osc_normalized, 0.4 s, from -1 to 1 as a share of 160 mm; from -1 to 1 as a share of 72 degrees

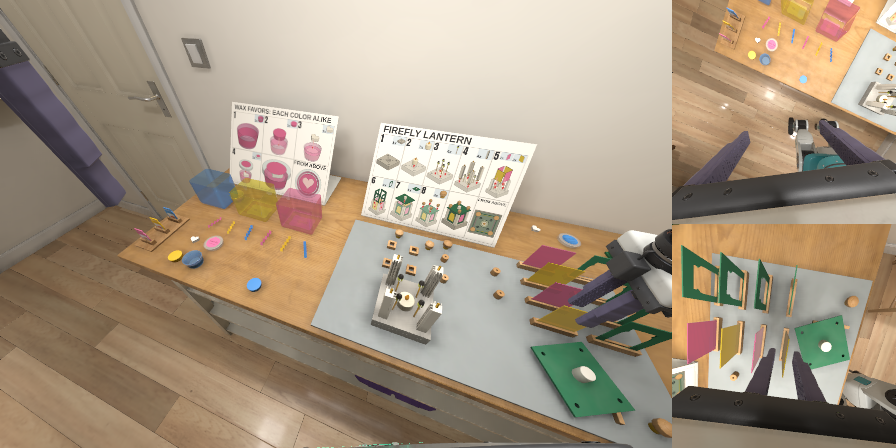R 319 -500 105, 0 -1 -100, -93 37 0, 32. L 331 290 403, 0 0 -100, 18 -98 0, 128. Base. Camera 151 -3 543, 70 -3 -72, -4 -100 0

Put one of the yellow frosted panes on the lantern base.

[0.000, 0.000, 0.000, 0.000, 0.000, 0.000, 1.00, 0.000, 0.000, 0.000, 0.000, 0.000, 0.000, -1.00, 0.000, 0.000, 0.000]
